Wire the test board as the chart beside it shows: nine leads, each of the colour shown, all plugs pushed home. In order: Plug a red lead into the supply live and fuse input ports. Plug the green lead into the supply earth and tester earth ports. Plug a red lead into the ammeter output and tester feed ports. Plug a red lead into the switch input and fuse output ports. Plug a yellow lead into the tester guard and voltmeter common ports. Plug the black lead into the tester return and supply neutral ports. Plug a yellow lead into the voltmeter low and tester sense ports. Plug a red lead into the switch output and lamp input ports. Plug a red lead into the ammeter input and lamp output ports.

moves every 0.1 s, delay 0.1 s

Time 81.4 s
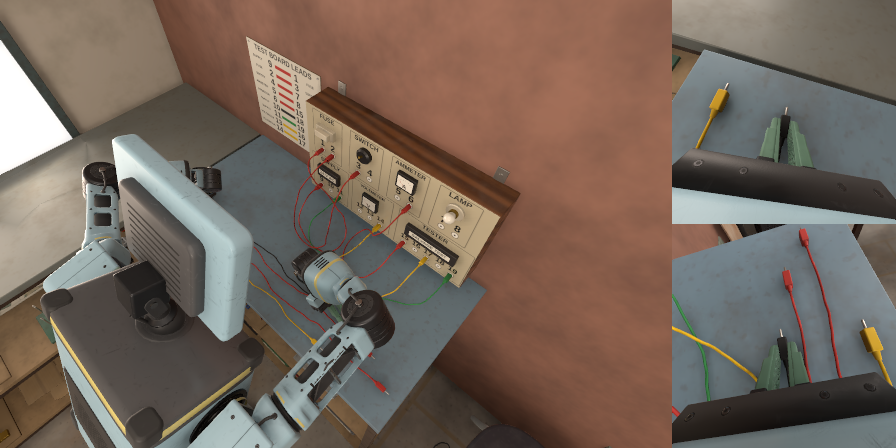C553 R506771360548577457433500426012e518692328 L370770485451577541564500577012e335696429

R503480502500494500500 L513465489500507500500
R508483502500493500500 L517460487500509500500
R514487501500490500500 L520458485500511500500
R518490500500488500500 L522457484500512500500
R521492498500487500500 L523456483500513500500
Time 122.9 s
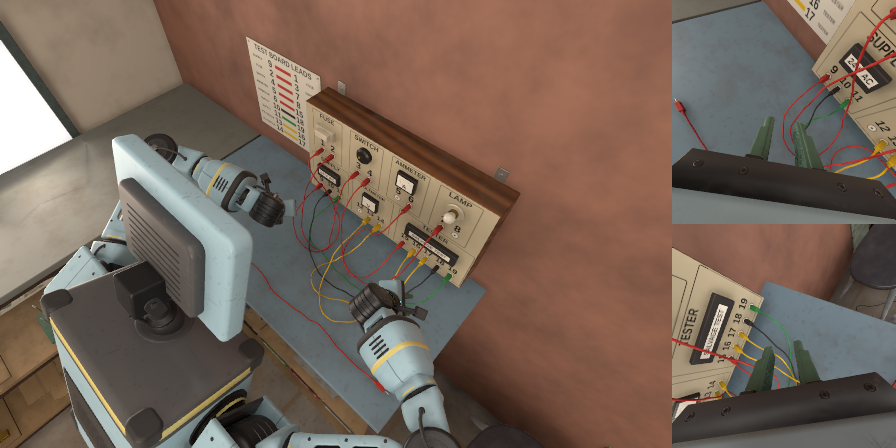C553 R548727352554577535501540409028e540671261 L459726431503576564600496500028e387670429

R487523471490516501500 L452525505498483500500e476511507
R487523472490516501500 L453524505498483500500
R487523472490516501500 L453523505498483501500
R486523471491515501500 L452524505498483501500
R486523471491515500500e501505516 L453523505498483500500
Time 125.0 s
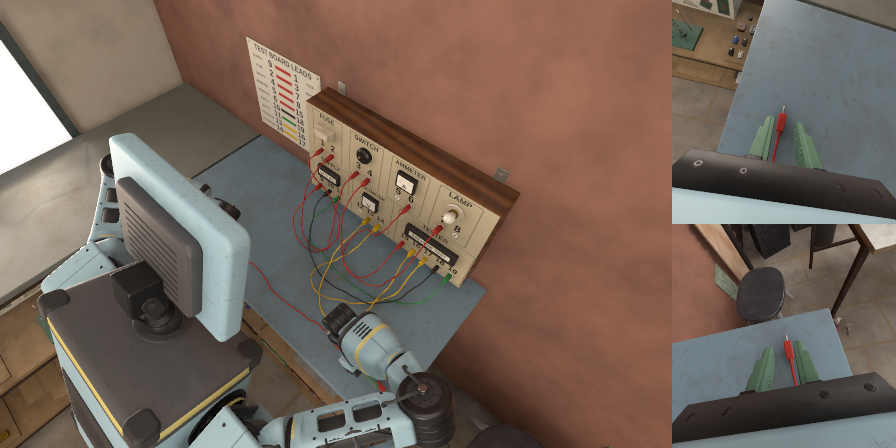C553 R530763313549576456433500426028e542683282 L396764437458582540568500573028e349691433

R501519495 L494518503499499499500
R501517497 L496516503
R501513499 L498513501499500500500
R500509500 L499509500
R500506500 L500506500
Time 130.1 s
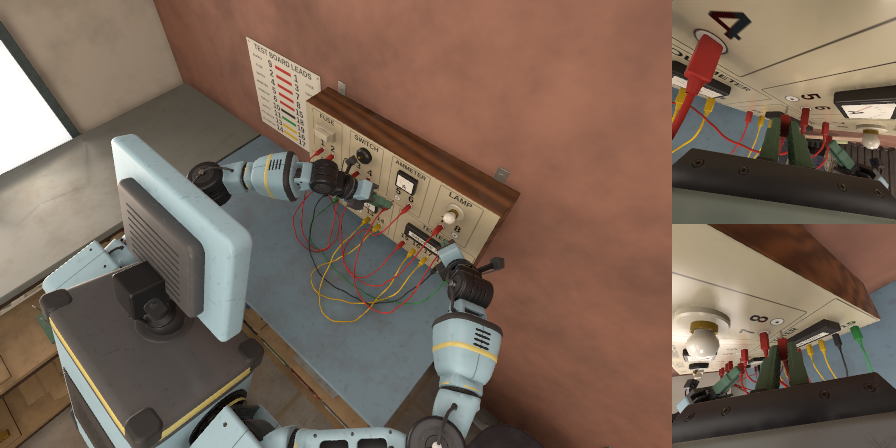C553 R573707385504553585553571454012e543683267 L538708418582558502551429451012e417686419

R500500501
R502499502 L502499501
R503499503 L504499501
R503499504 L505499501
R503499504499501499500 L505499503
R503499504 L504499504
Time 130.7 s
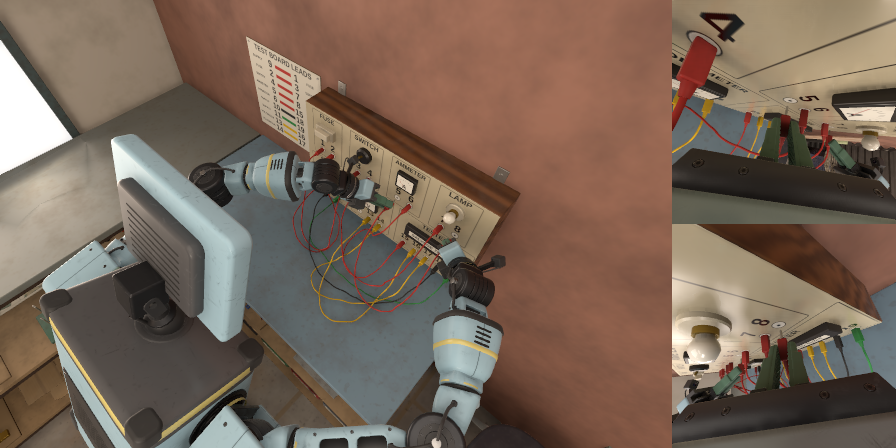C553 R574707386504553585553571454012e543683268 L539708418582558502551429451012e418686418

R504499504500500500500 L503500504
R504500504 L503500503
R504501504 L504500504
R504500504 L504500505
R505500505 L505501505
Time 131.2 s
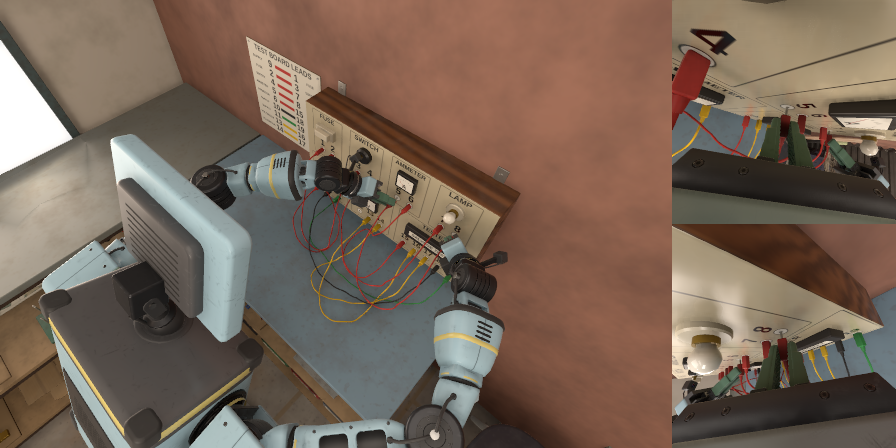C553 R575707389504553585553570453012e543683271 L541707420582558502551429451012e420686416

R506500506 L505501505
R506500506 L506501506
R506500506 L506501506
R508500508 L507502507500500499500
R509501509 L508502508
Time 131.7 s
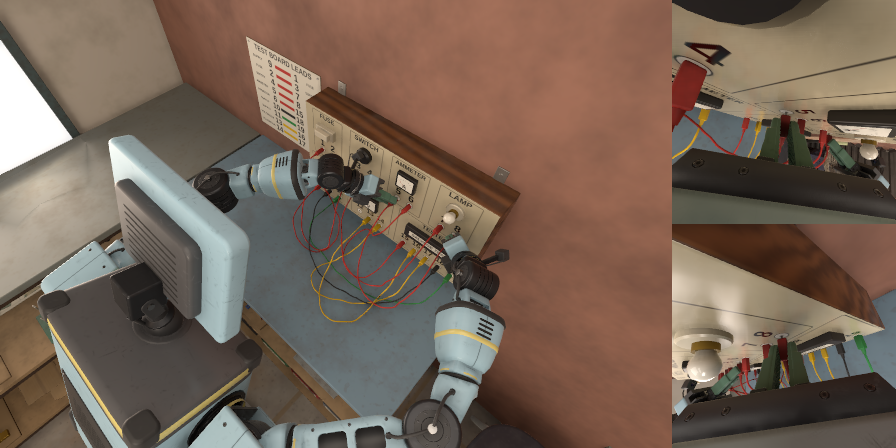C553 R577707390503554584553570453012e543684274 L542707421581558502552430451012e422687415

R509501510 L509502509
R509501509 L509502509
R510501511 L509502509
L510502509
hold
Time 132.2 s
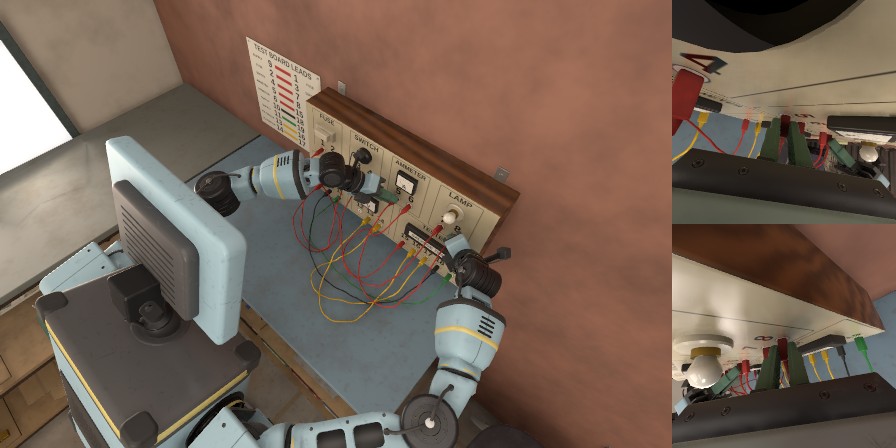C553 R577707391503554584553570453012e543684277 L543707422581559501551429451012e424688413

R510501511
hold
R505504504500500500500 L505503504500500500500
L505503505500500499500
L505503505
R505505505500501500500
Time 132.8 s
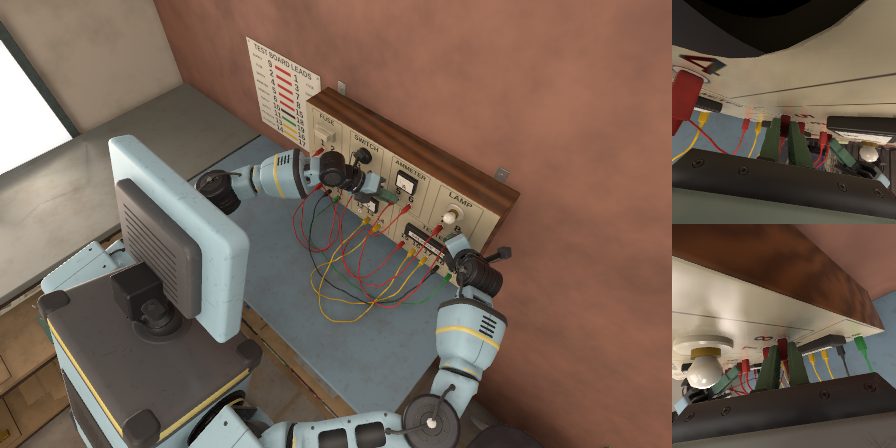C553 R577707390502555584553570453012e543684276 L543707422581559500551430451012e424687414

hold
hold
R504504504 L504502503501499499500
R502504502499500500513 L502502502501499499513
hold
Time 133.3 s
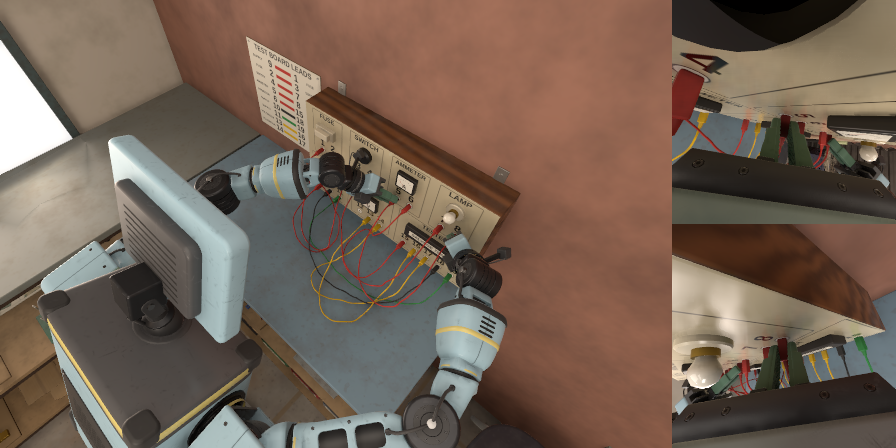C553 R577707390502555584553570453012e543684276 L543707422581558501551429451013e423688414

R501503502
hold
R499498498 L498498498
R499498497 L497499498
R498498494 L494498498
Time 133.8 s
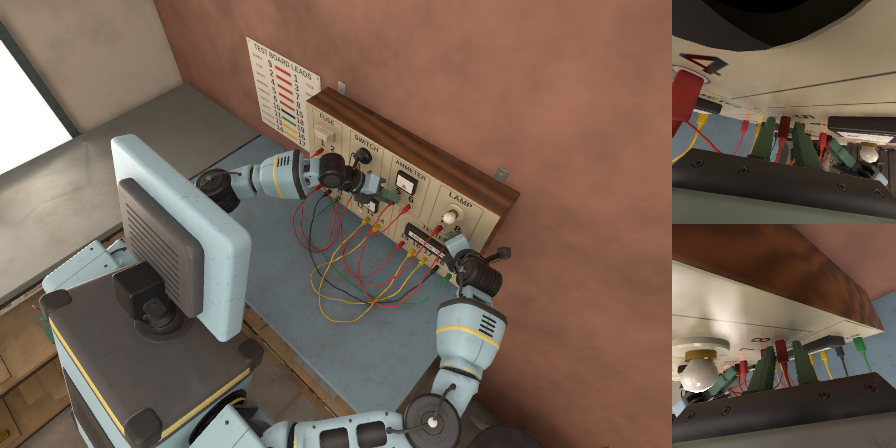C553 R578707391502555583553570452025e543684276 L543707422582558501551429451025e423687415

R495496488 L488495496
R493493482 L483492493
R489491476 L478490487
R484491472 L474490482
R479492469 L471492477500500500500e475486514
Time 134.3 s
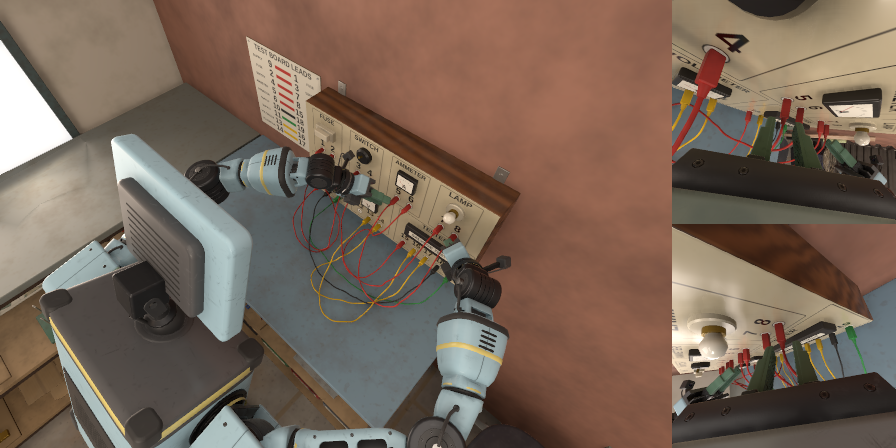C553 R574704381503555583553570452025e543683266 L535703417582558502551429451025e415685420

R474493468 L470494473
R471494467e492498461 L470494468
R470495467e491499462 L470494467
R472495470e491502467 L473495469500500500500
R476497474500500501500 L477497474
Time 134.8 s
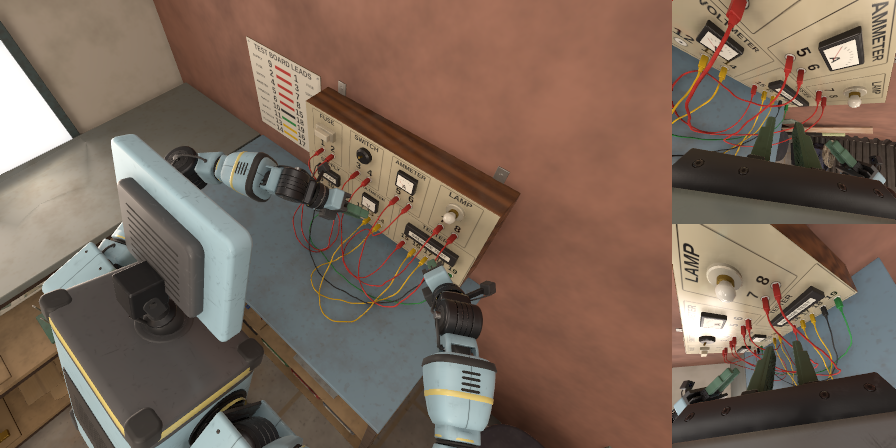C553 R559701364503555583553570452025e540682245 L518700402582557502551429451025e402679426

R482498482 L484498481
R489498489 L490497488
R495499495 L495499495
hold
hold
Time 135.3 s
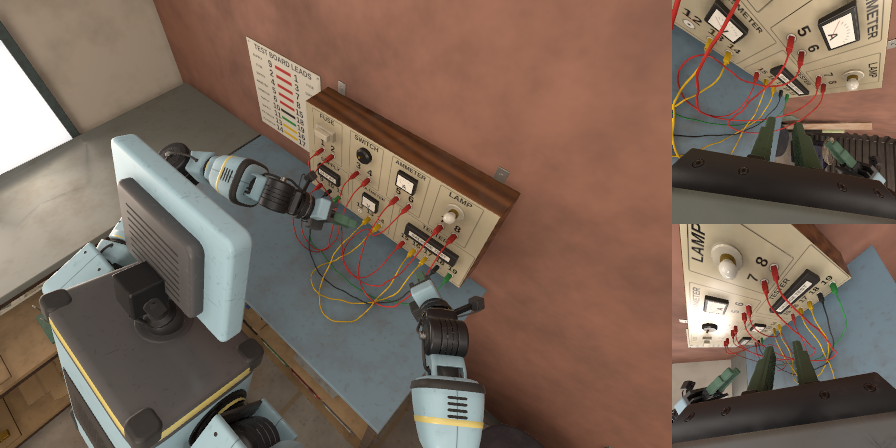C553 R552700356503555583553570452025e537684236 L511699394582557502551429451025e398677428

hold
hold
hold
hold
hold
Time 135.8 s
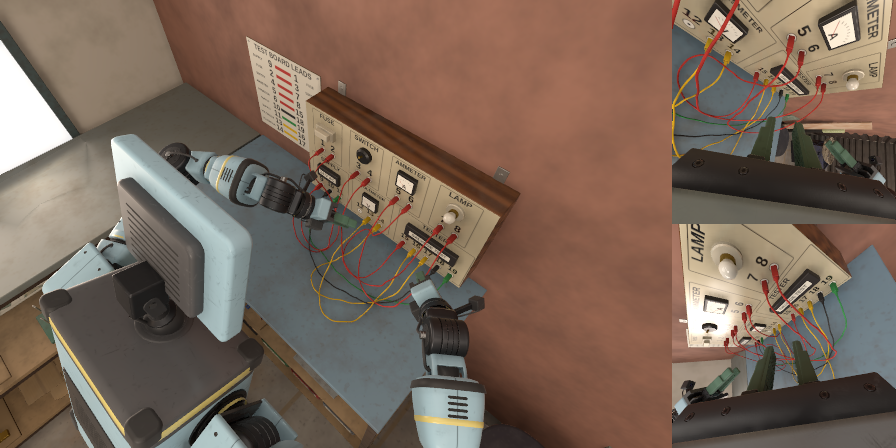C553 R552700356502555583553570452025e537684236 L512699394582558502551429451025e398677428

hold
hold
hold
hold
hold
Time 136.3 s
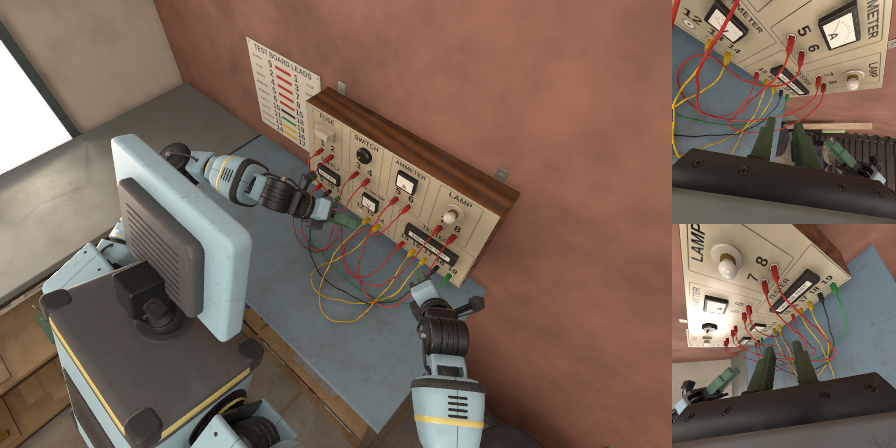C553 R552700356502555583553570452025e537684236 L512699394582558502551429451025e398677428

done
